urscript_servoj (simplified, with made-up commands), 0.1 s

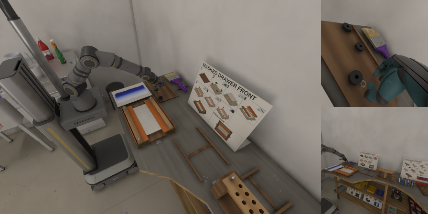R joints 42 37 29 95 14 20 -49, 575 -100 37, 2 0 -100, 97 26 2, 9, tips 14 24 90, 15 54 92, 5 37 62. Torso joints 512. Base. Camera 228 -887 703, 28 65 -71, 89 -45 -5
servoj([0.7245, 0.6457, 0.5070, 1.6661, 0.2515, 0.3543, -0.8638])
rq_move(228)
set_thumb([0.014, 0.024, 0.090])
set_index([0.015, 0.054, 0.092])
set_middle([0.005, 0.037, 0.062])
set_torso([0.512])
set_base([0.000, 0.000, 0.0000])

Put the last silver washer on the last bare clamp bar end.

servoj([0.7273, 0.6537, 0.5107, 1.6715, 0.2526, 0.3413, -0.8694])
